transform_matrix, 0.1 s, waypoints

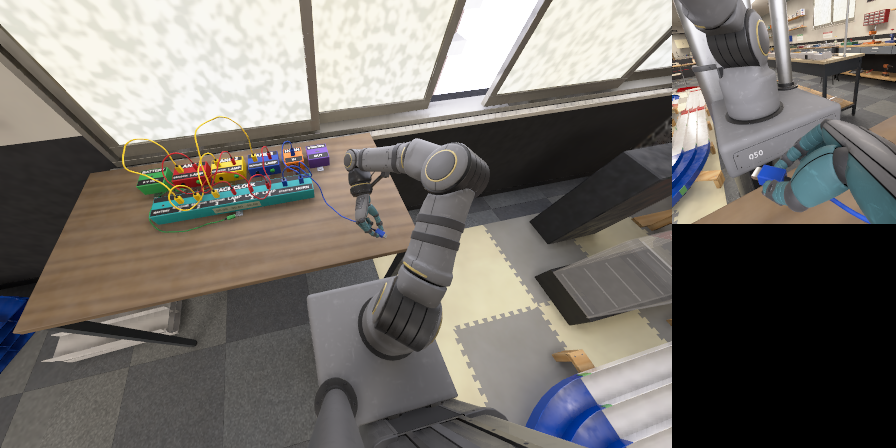R 301 -47 59, -59 -51 -63, -66 75 0, 5, tips 13 27 104, 13 51 105, 6 38 54. Base. Camera 7 144 624, 52 -11 -85, -21 -98 0
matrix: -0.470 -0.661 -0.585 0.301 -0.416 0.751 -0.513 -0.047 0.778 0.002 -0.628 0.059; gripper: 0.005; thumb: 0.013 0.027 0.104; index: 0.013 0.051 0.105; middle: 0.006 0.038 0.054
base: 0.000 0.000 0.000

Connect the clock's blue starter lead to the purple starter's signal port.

matrix: -0.751 -0.507 -0.423 0.357 -0.444 0.862 -0.245 -0.028 0.489 0.004 -0.872 0.079; gripper: 0.000; thumb: 0.013 0.034 0.102; index: 0.014 0.045 0.103
base: 0.000 -0.001 0.000
